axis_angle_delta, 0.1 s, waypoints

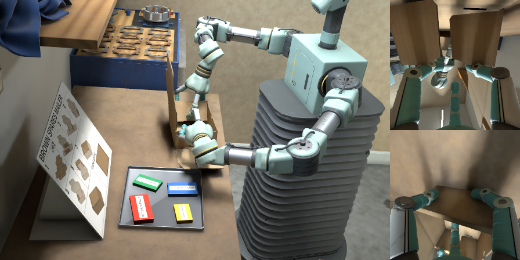R 515 -68 895, 34 11 -93, -79 58 -22, 73, tips 0 -44 147, 38 22 147, -39 23 147. L 537 119 954, -6 -99 -14, 86 2 -51, 50, tips 0 33 146, 28 -17 147, -28 -16 147. Base. Camera 922 1489 1787, -24 -82 -52, -97 23 8

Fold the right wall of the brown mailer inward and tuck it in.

right position: 0.1 0.1 -0.5; rotation: 0.57 0.52 0.63 2.9; gripper: 7.1; thumb: 0.0 0.0 0.1; index: 0.0 0.0 0.0; middle: 0.3 -0.1 0.0
left position: 0.1 0.1 -1.2; rotation: -0.11 -0.92 0.36 0.2; gripper: 6.0; thumb: 0.0 0.7 0.2; index: 0.9 0.4 0.0; middle: 0.0 0.0 0.0
base: 0.0 0.0 0.0
